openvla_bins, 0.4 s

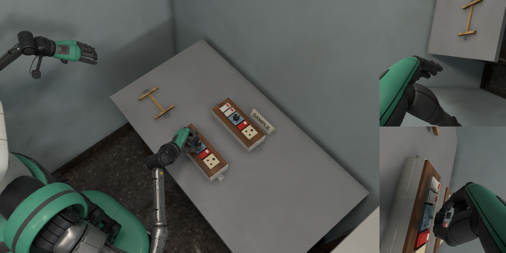R 28 63 1198, 78 20 60, -12 -88 46, 9, tips 15 31 124, 15 65 125, 7 45 65, -10 43 58, -22 41 53. L -432 -256 1275, 5 5 100, -100 2 5, 96, tips 15 12 123, 21 -106 124, 4 -106 125, -13 -107 122, -28 -104 102. Base. Camera 1169, -5 -47 -88

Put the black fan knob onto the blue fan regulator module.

128 131 132 128 128 128 0 128 128 128 128 128 128 128 128 128 128 128 128 128 128 128 128 128 128 128 128 128 255 128 128 128 128 128 128 128 128 128 128 128 128 128 128 128 128 128 128
